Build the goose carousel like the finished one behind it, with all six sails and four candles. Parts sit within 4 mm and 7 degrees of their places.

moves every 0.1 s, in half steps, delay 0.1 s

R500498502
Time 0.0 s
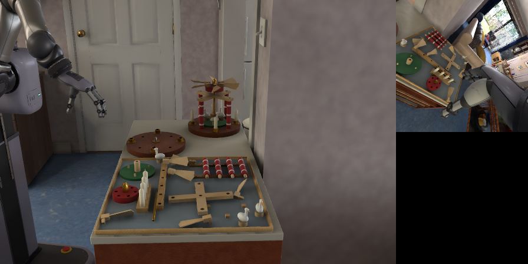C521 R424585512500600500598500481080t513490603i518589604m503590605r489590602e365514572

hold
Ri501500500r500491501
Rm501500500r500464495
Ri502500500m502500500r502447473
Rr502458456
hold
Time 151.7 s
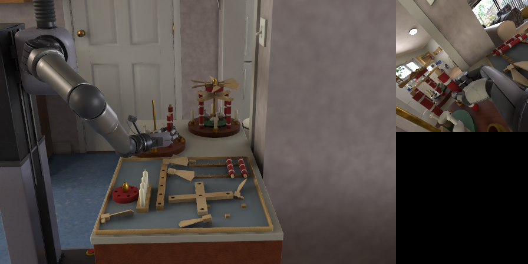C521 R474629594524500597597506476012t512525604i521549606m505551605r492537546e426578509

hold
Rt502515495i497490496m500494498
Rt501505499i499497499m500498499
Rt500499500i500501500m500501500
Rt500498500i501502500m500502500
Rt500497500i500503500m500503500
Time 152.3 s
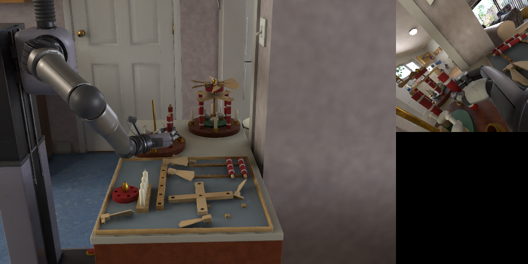C521 R474630594524499597597506476015t513523605i521551606m505552605r492537546e426578509

Rt500496500i500504500m500504500
Rt500494500i500509500m500507500r500499504
Rt500496500i500508500m500506500r500497505
Ri499505500r500498506
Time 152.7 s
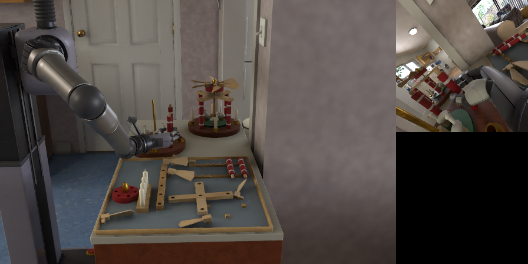C521 R474630594524500597597506476026t513519605i521558606m505558605r492536548e426578509

Rr500499505
Rr500500504
hold
R498500498
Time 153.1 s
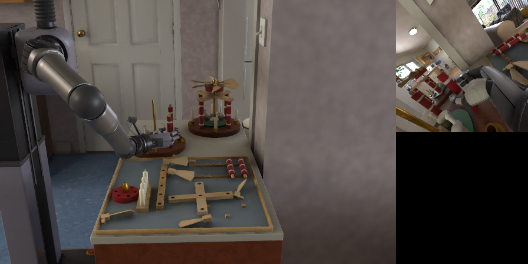C521 R474630594524500597597506476030t513517605i520561606m505560605r492534555e426578509

R494500481t500501500
R490498463498498500500
R493494456493486504500
R501490465485470505500
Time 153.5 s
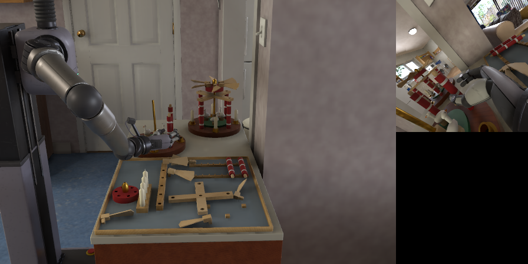C521 R473630590523500597597506477030t513518605i520561606m505560605r492534555e425577507

R513490483473454510500
R526492497464444513500
R535498499456444513500
R542508494447448513500
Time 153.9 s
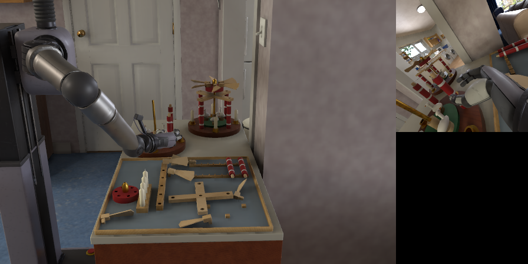C521 R475629587496515599599510502030t513518605i520561606m505560605r492534555e424568504

R545520483438456508500e569404568
R550528474434464505500
R558530466429474500500
R565528458427482494500
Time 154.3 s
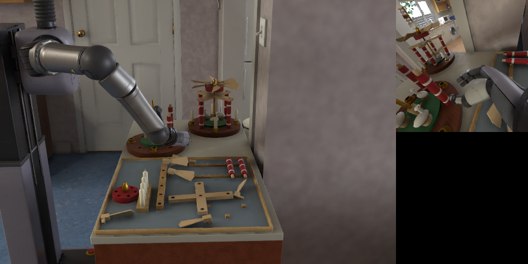C521 R482634583471547583596520522030t513518605i520561606m505560605r492534555e435553514

R574522452426492487500
R579516447426498478500
R583504446428504470500
R585494446434508465500
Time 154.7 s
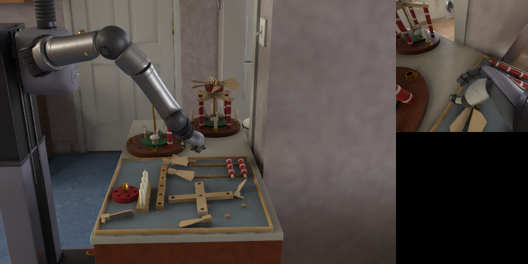C521 R495639574473580554596521518030t513518605i520561606m505560605r492534555e442542528

R587478446438512457500
R589468447443514452500
R589460447447516450500
R586462450451516451500
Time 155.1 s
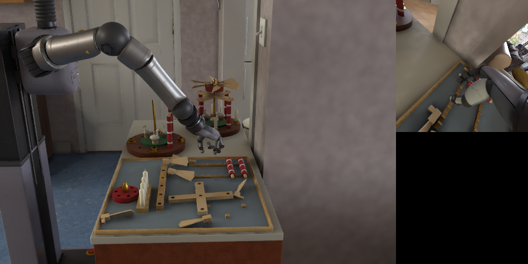C521 R511636564498597522600500508030t513518605i520561606m505560605r492534555e442540530

R568488462464512462500
R549516478476508474500
R525526491
R510518498
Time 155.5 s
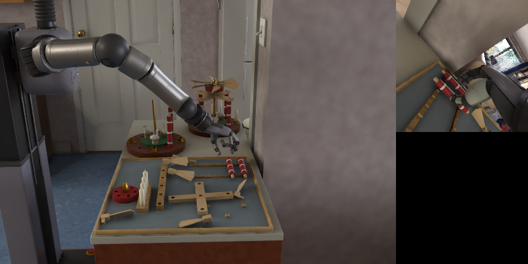C521 R523635557520598502598480503030t513518605i520561606m505560605r492534555e442547526

hold
hold
hold
R500514502
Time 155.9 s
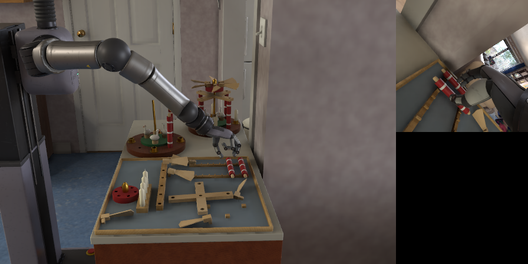C521 R524637557521598501598479503030t513518605i520561606m505560605r492534555e443550527

R505532503
R509546502
R509546502
R504532501
